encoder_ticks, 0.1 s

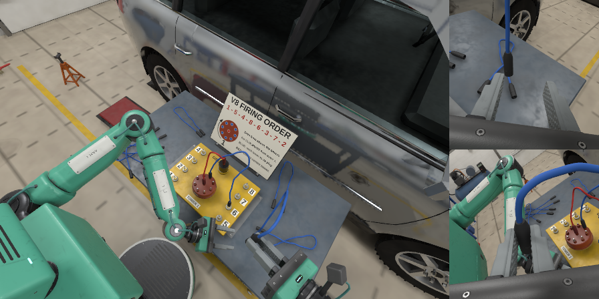R joints 109 89 -75 115 -21 66 -25, 415 -312 532, 17 95 -26, 90 -26 -34, 15. L joints 100 -2 -109 118 12 -58 -76, 431 -258 230, 53 -77 -36, -82 -57 2, 46. Torso joints 701. Base. Camera 305 -279 1023, 43 30 -85, 64 -76 6
3293,3060,1195,3353,1815,2800,1762,15,3188,2022,807,3389,2187,1386,1185,46,701,0,0,2048

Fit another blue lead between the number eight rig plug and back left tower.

3293,3060,1195,3353,1815,2800,1761,0,3217,2005,806,3318,2327,1474,1151,46,701,0,0,2048
